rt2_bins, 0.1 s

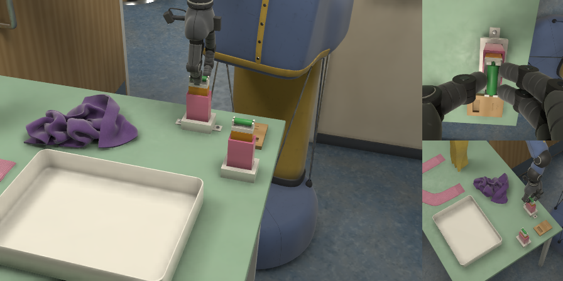R 508 36 159, 0 0 -100, -96 -26 0, 13, tips 0 -18 177, 15 17 178, -15 17 178. Camera 1507 603 803, -71 -38 -60, -48 88 2

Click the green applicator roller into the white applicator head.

0 128 128 128 128 128 128 255 128 130 128 128 126 128 128 126 128
